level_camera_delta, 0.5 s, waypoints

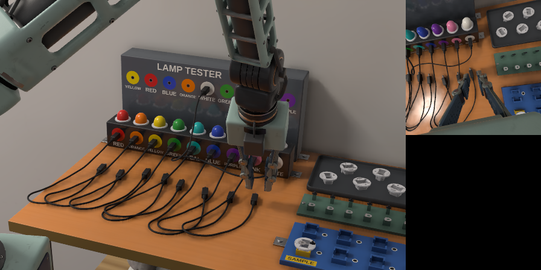R 116 548 994, 10 91 41, 97 -1 -22, 22. Camera 610, 1 42 91, 100 -2 0

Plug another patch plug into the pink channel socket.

R495540509501495501500
